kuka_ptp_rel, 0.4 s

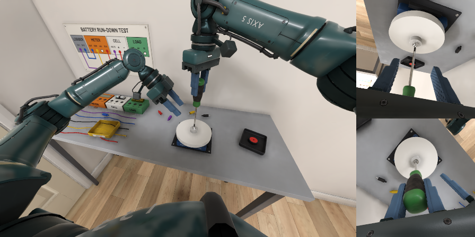R joints 107 0 -80 63 -79 107 -170, 477 44 1059, 0 0 -100, -83 56 0, 29. L joints 72 47 -55 103 104 -79 -33, 471 111 982, 6 -65 -76, 100 8 1, 56. Torso joints 306. Base. Camera 112 21 1243, 74 19 -65, 25 -97 0

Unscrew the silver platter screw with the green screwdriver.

R: PTP_REL {A1 3.78, A2 0.14, A3 -6.28, A4 -1.11, A5 6.09, A6 -3.20, A7 41.84}
R: GRIP(0.0)
L: PTP_REL {A1 0.04, A2 -0.02, A3 0.02, A4 -0.07, A5 0.04, A6 -0.05, A7 -0.02}
